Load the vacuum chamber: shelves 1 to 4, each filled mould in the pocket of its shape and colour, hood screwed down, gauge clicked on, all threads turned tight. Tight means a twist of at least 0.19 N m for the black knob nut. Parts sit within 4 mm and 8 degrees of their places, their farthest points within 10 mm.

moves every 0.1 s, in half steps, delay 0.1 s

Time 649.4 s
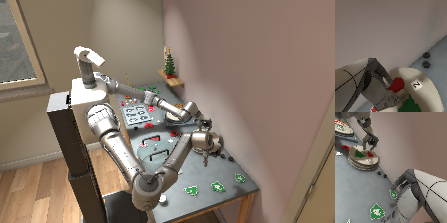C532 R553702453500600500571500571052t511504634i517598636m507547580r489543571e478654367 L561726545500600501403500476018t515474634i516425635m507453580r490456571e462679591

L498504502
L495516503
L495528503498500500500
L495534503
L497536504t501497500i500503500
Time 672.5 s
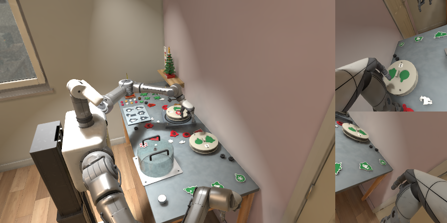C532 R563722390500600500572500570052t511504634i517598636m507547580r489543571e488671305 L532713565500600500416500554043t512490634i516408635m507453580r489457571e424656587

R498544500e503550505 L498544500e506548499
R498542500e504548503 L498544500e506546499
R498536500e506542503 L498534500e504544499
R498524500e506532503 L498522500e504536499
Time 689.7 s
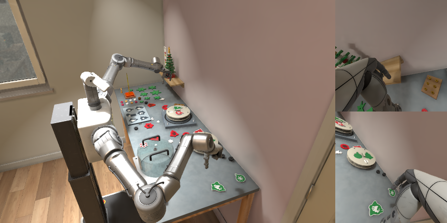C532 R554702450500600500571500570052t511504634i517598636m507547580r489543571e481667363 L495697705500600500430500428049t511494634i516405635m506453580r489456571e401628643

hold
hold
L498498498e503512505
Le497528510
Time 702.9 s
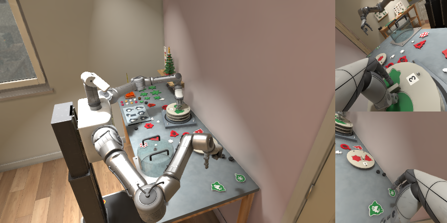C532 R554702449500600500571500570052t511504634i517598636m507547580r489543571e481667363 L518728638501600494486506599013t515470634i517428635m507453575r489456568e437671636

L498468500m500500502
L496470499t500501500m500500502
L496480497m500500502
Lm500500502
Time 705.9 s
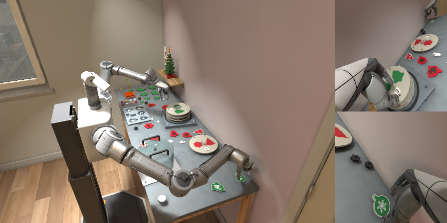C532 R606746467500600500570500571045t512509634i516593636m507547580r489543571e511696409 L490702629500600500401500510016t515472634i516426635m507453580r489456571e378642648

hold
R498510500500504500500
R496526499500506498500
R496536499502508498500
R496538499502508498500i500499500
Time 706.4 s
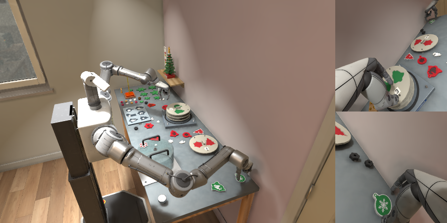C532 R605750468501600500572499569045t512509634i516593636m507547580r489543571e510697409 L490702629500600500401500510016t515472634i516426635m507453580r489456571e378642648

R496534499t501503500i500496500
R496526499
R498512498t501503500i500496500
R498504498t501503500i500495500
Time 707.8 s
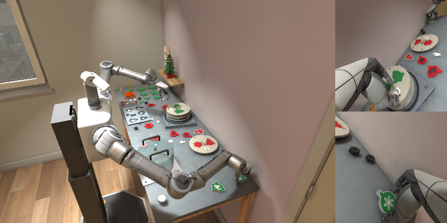C532 R605756468501600501574499567037t512512634i516584635m507547575r489544567e509701410 L490702629500600500401500510016t515472634i516426635m507453580r489456571e378642648

R498498500t500506500m500500497r500501498
R498488500
R498472500t500506500r500501498
R494446499
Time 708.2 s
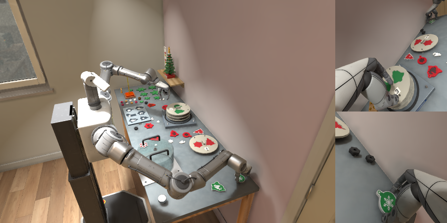C532 R605755468501600501574499567037t512513634i516584636m507547572r489544565e509701410 L490702629500600500401500510016t515472634i516426635m507453580r489456571e378642648

R483430505500498500500
R450442525500494502500
R423472541500492502500
R430516536500492502500
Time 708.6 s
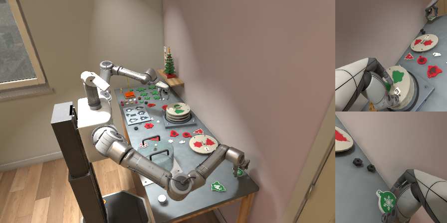C532 R597744472501600500572499569037t512513634i516584636m507547572r489545563e507698403 L490702629500600500401500510016t515472634i516426635m507453580r489456571e378642648

R456546522
R480552509500500500500
R491542503502504500500
R496530499502508498500
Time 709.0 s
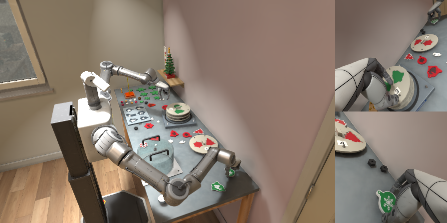C532 R591752475501600500571499570037t512513634i516584636m507547572r489545563e504703402 L490702629500600500401500510016t515472634i516426635m507453580r489456571e378642648

R496522499502508498500t500504500i500496500
R496512499t500501500i500499500
Rt500499500i500501500
hold
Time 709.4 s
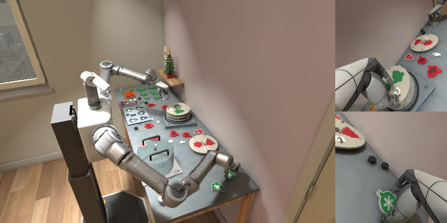C532 R591756475501600501574498567038t512512634i516585636m507547572r489545563e503706403 L490702629500600500401500510016t515472634i516426635m507453580r489456571e378642648

Rt500499500i500501500
Rt500499500i500501500
Rt499497500i500503500
Rt499496500i500504500
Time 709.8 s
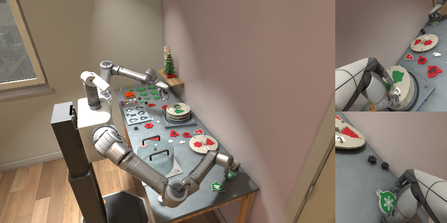C532 R591756475501600501574498567040t512510634i516586636m507547572r489545563e503706403 L490702629500600500401500510016t515472634i516426635m507453580r489456571e378642648

Rt500498500i500506500m500500504r500499504
Rm500500506r500499506
Rt500501500m500500506r500499506
Rt500501500m500500504r500500504
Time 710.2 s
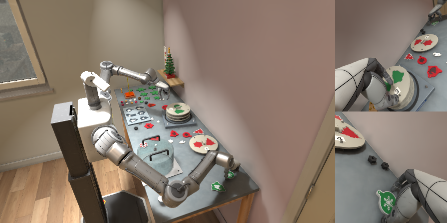C532 R591756475501600501574498567045t512508634i516592636m507547578r489544569e503706403 L490702629500600500401500510016t515472634i516426635m507453580r489456571e378642648

Rt500501500
hold
Rr500500501
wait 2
R498490498
R500478498e510484500
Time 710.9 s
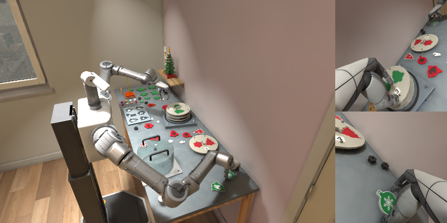C532 R591756475501600501574498567044t512509634i516592636m507547580r489544571e503706403 L490702629500600500401500510016t515472634i516426635m507453580r489456571e378642648

R500456500
R498438500
R498428498
R498430500
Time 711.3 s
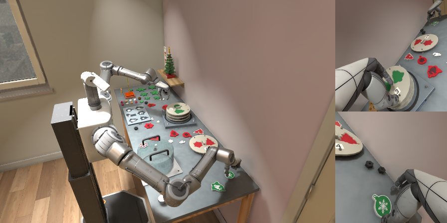C532 R591747475501600501574498567044t512509634i516592636m507547580r489544571e504702401 L490702629500600500401500510016t515472634i516426635m507453580r489456571e378643648

R498448500
R498466498
R498482500
hold
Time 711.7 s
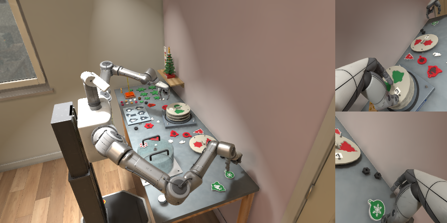C532 R591737475501600501574498567044t512509634i516592636m507547580r489544571e506697400 L490702629500600500401500510016t515472634i516426635m507453580r489456571e378643648

hold
R498500498
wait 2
B499497500
B498488500
B496474500
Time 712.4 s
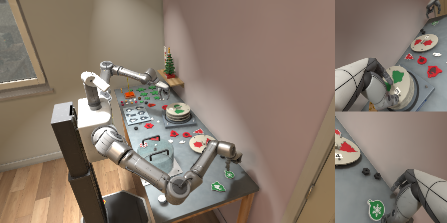C532 R591737475501600501574498567044t512509634i516592636m507547580r489544571e506697399 L490702629500600500401500510016t515472634i516426635m507453580r489456571e378643647

B493460500
B491449500
B490441499
B489437499
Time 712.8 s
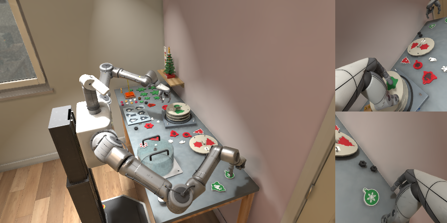C532 R593737461501600501574498567044t512509634i516592636m507547580r489544571e508697385 L493702614500600500401500510016t515472634i516426635m507453580r489456571e380643633

B489436500
B489438500
B490443499
B491452499
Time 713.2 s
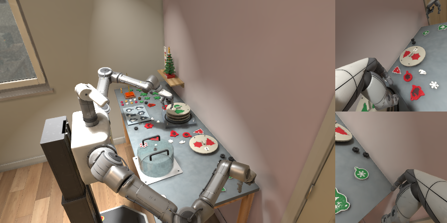C532 R598737434501600501574498567044t512509634i516592636m507547580r489544571e513697359 L497702588500600500401500510016t515472634i516426635m507453580r489456571e385643607

B494463500
B496477500
hold
hold
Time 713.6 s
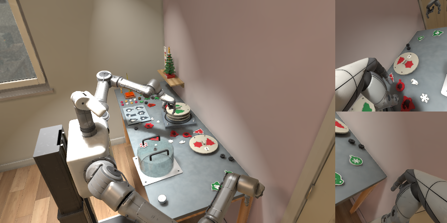C532 R601738417501600502574498567044t512509634i516592636m507547580r489544571e515697343 L500702571500600501401500511016t515472634i516426635m507453580r489456571e388643591

hold
hold
hold
hold
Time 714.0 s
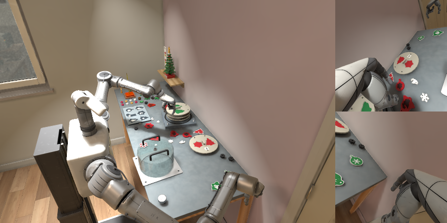C532 R600737418501600501574498567044t512509634i516592636m507547580r489544571e515697343 L500702572500600500401500511016t515472634i516426635m507453580r489456571e388643591

hold
hold
R498496500 L498500498t500502500i500499500
R498482500 L508502489t499505500i500495500
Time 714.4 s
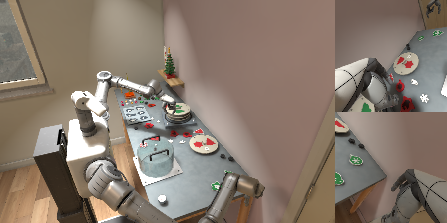C532 R601737418501600501574498567044t512509634i516592636m507547580r489544571e515697343 L500702572500600500401500511016t515472634i516426635m507453580r489456571e388643591

R493466495498500502500 L520508477500502500500t499508500i500492500
R473446480 L539518455500504500500t498510500i500490500
R447432464498498502500 L557528434500506500500t498511500i500489500
R423424446 L574534416500508500500t498511500i500489500
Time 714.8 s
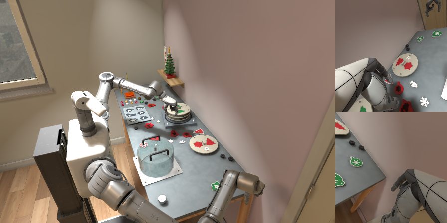C532 R597730416501600500574499567044t512509634i516592636m507547580r489544571e514692337 L506705566500600500401500512030t513481634i516417635m507453580r489456571e398649592

R409424435500496502500 L581538407500508500500
R401422430 L586540404500508500500
R399424432502496502500 L586540404500508498500e621558478
R404428437 L585540406500508498500
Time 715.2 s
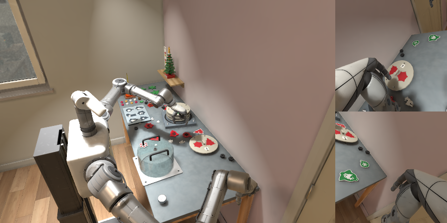C532 R582716405501600500573499568044t512509634i516592636m507547580r489544571e506685323 L521712550499600500402499517043t512490634i516408635m507453580r489456571e415658592

R415436445500496502500 L585540406500508498500
R439452460 L585542406500508498500
R462470474 L587542406500508498500
R480486487 L587544406500510498500
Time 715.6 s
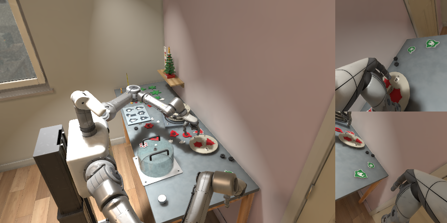C532 R565703393501600500572499570044t512509634i516592636m507547580r489544571e491670307 L541722528499600500403499524044t512490634i516408635m507453580r489456571e444672581

L587542406500510498500e602538427
L585542406500508498500e597534420
L585540408501508496500e592530413
L585540408501508496500
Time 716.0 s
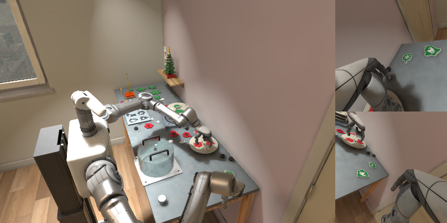C532 R563702392500600500572500570044t512509634i516592636m507547580r489544571e490669307 L557730511499600500404499529044t512490634i516408635m507453580r489456571e460677570

R498496502 L585538408501508496500
L585542408498508498500
L585540410498508498500
L579536417500508498500
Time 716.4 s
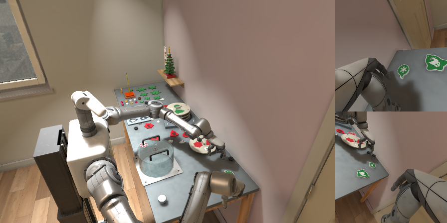C532 R563702392500600500572500570044t512509634i516592636m507547580r489544571e491669307 L574738492499600500406499535044t512490634i516408635m507453580r489456571e476682549

L568530427501506496500
L548522449501504496500
L529514470
L514504490
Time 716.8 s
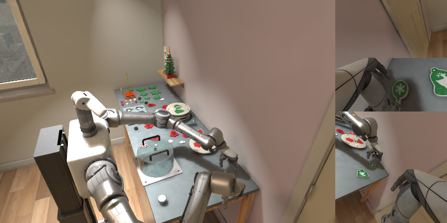C532 R563702392500600500572500570044t512509634i516592636m507547580r489544571e491669307 L589746475499600500408499540044t512490634i516408635m507453580r489456571e488685523

hold
hold
hold
hold
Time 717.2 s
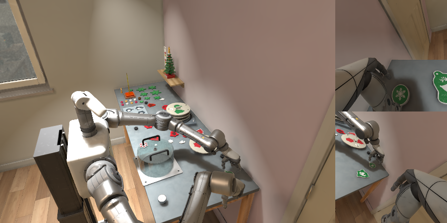C532 R563702392500600500572500570044t512509634i516592636m507547580r489544571e491669307 L591746474500600500408499540044t512490634i516408635m507453580r489456571e488685522

hold
R496498501
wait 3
L496512499498498498500
L494526499498496498500
L494536499498494498500e498520488
